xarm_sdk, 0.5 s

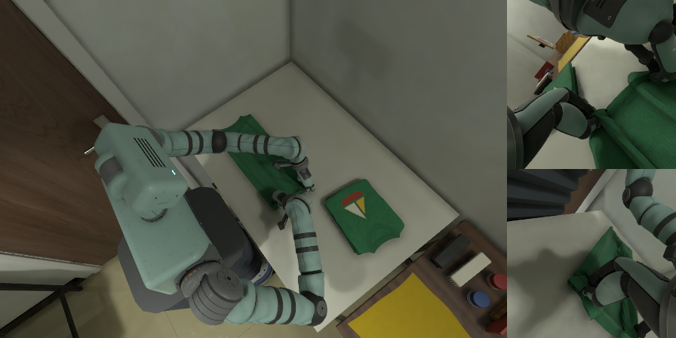R 357 -44 797, 0 0 -100, -5 100 0, 0, tips 15 37 102, 18 49 105, 3 47 105. L 478 -45 797, 0 0 -100, -5 100 0, 0, tips 14 -35 102, 18 -47 106, 4 -46 105. Base. Camera 207 -332 1859, 12 40 -91, 84 -53 -12
right.set_servo_cartesian([357.4, -44.0, 796.8, 179.8, -0.2, -177.2])
right.set_gripper_position(0)
right.move_thumb(14.6, 36.5, 101.9)
right.move_index(17.6, 48.6, 105.2)
right.move_middle(3.0, 46.7, 104.5)
left.set_servo_cartesian([477.8, -45.3, 797.0, 180.0, -0.1, -177.1])
left.set_gripper_position(0)
left.move_thumb(13.7, -34.7, 102.3)
left.move_index(17.9, -47.1, 105.5)
left.move_middle(3.6, -45.8, 104.7)
base.move(0.0, 0.0, 0.0)

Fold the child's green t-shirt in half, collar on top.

right.set_servo_cartesian([358.8, -59.1, 830.8, 177.5, -0.4, -177.2])
right.move_thumb(22.7, 79.5, 65.0)
right.move_index(15.5, 12.9, 80.3)
right.move_middle(5.0, 27.9, 93.6)
left.set_servo_cartesian([479.0, -59.1, 830.2, 177.1, 0.1, -177.1])
left.move_thumb(22.5, -78.5, 64.2)
left.move_index(14.9, -10.7, 79.0)
left.move_middle(4.5, -26.4, 92.6)
base.move(0.1, 0.1, 0.0)
